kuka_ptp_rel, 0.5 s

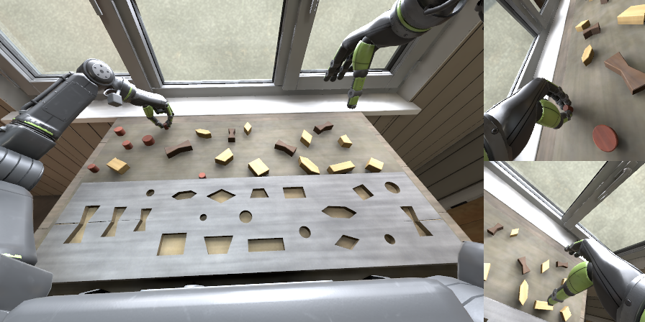R joints 115 57 -75 113 -94 97 -125, 439 -235 248, 0 0 -100, 100 0 0, 96, tips 15 -12 123, 21 106 124, 4 106 125, -13 107 122, -28 104 102. L joints 80 45 -68 64 103 -73 -45, 600 269 38, 1 0 -100, -50 87 0, 7, tips 15 -35 124, 24 -58 125, 6 -57 125, -10 -40 62, -21 -40 56. Torso joints 242. Base. Head -2 51. Camera 98 -3 425, 63 -3 -78, -4 -100 0

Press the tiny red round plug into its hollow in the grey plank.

R: PTP_REL {A1 -0.18, A2 0.19, A3 -0.06, A4 0.33, A5 -0.12, A6 -0.18, A7 0.14}
L: PTP_REL {A1 4.95, A2 0.13, A3 -0.80, A4 0.62, A5 1.32, A6 -3.66, A7 2.27}
L: GRIP(0.0)
L: SET_thumb({thumb_x 0.0, thumb_y -1.3, thumb_z -0.1})
L: SET_middle({middle_x 0.1, middle_y 1.8, middle_z -0.2})
L: SET_ring({ring_x 0.2, ring_y -0.9, ring_z -4.1})
L: SET_little({little_x -0.2, little_y -0.9, little_z -3.9})
SET_torso({t1 2.0})
